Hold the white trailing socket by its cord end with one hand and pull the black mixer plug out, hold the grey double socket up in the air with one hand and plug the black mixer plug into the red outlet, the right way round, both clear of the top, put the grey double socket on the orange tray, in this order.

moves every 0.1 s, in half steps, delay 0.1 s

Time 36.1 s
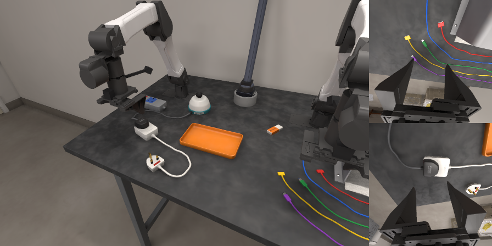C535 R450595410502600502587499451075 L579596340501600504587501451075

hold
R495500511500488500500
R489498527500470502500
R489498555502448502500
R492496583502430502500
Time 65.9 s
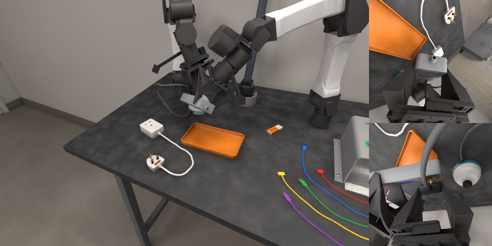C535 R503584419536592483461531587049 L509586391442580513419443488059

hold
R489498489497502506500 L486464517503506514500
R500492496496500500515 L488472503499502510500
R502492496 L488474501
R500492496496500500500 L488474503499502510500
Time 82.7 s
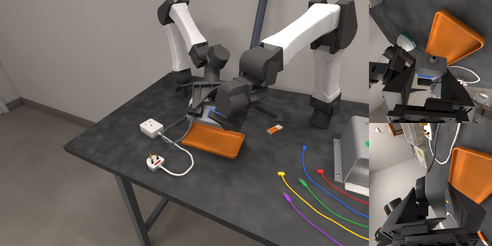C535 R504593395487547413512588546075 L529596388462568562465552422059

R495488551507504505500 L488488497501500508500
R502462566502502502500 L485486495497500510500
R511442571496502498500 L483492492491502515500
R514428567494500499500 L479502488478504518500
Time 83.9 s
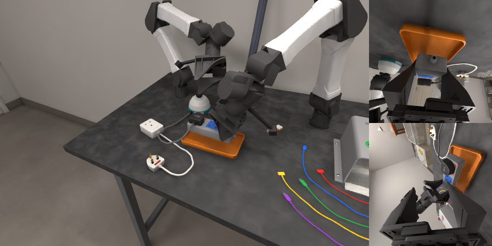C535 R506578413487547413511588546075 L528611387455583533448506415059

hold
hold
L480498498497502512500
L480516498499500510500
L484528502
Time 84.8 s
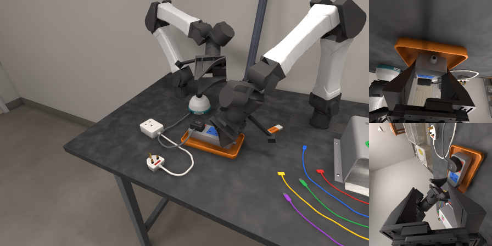C535 R506578413487547413511588546075 L529619388454583533449506414059

hold
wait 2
L492504503502502502500
L498512504502502500515
L499512506
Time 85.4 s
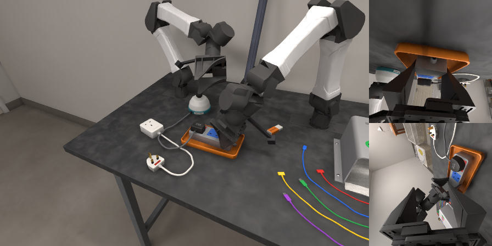C535 R506578413487547413511588546075 L529620388455583533448506414066

L501512506504500500500
L503512506504500498500
L503508508
L508488501
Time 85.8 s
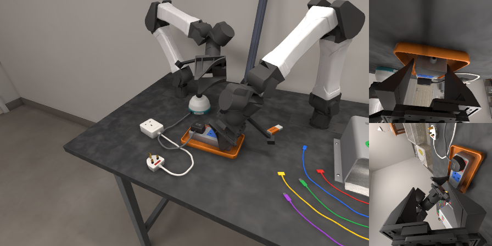C535 R506578413487547413511588546075 L529620388454583533448506414074

L514464499
L518436496502502500500
L517414486
L522400478499502508500
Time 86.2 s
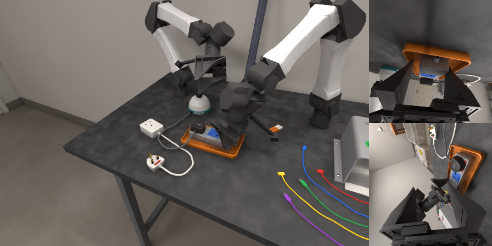C535 R506578413487547413511588546075 L533613387457584535449509415074

L528400473499500510500
L528416475499500508500
L520438482499500506500
L511462491
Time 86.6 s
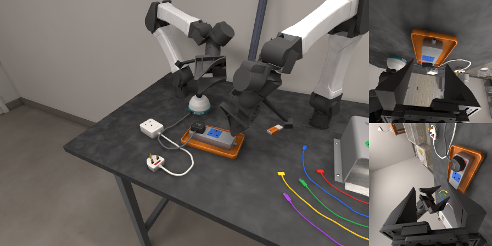C535 R506578413487547413511588546075 L538600383455583534448506415074

hold
hold
hold
hold
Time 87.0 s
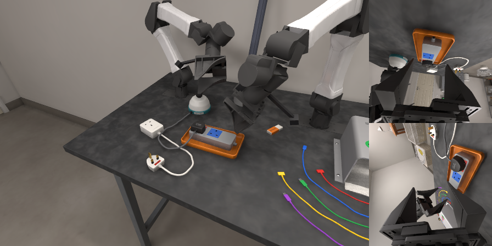C535 R506578413487547413511588546075 L539598382455583534449507415074

hold
hold
hold
hold
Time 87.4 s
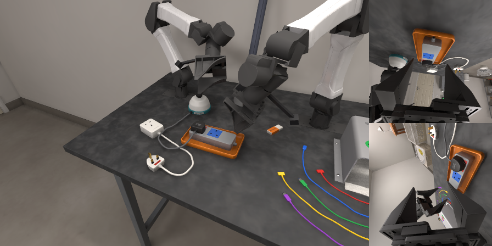C535 R506578413487547413511588546075 L539598382455583534449507415074

hold
hold
hold
hold
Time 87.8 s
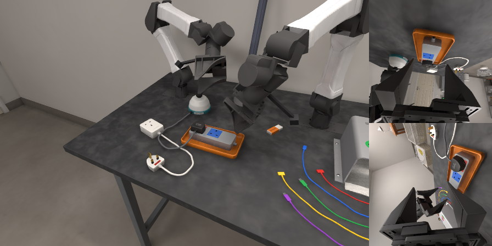C535 R506578413487547413511588546075 L539598382455583534449507415074

done
